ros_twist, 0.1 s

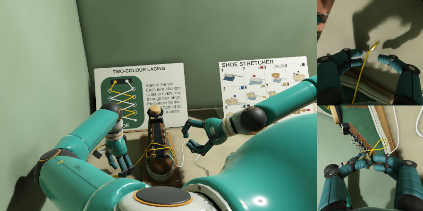R 471 -95 128, 69 52 -50, -42 -28 -86, 13, tips 0 -16 130, 12 14 131, -12 14 131. L 573 120 18, 1 0 -100, 98 22 1, 31, tips 0 25 130, 12 -24 131, -12 -23 130. Base. Camera -125 320 613, 79 -42 -44, -49 -87 -5

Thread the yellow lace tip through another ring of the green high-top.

right_twist: {linear: {x: 0.000, y: 0.000, z: 0.000}, angular: {x: 0.00, y: 0.00, z: 0.00}}
right_gripper: {position: 0.013}
right_thumb: {thumb_x: 0.000, thumb_y: 0.000, thumb_z: 0.000}
right_index: {index_x: 0.000, index_y: 0.000, index_z: 0.000}
right_middle: {middle_x: 0.000, middle_y: 0.000, middle_z: 0.000}
left_twist: {linear: {x: 0.003, y: 0.000, z: -0.053}, angular: {x: 0.00, y: 0.00, z: 0.00}}
left_gripper: {position: 0.031}
left_thumb: {thumb_x: 0.000, thumb_y: 0.000, thumb_z: 0.000}
left_index: {index_x: 0.000, index_y: 0.000, index_z: 0.000}
left_middle: {middle_x: 0.000, middle_y: 0.000, middle_z: 0.000}
cmd_vel: {linear: {x: 0.000, y: 0.000}, angular: {z: 0.00}}
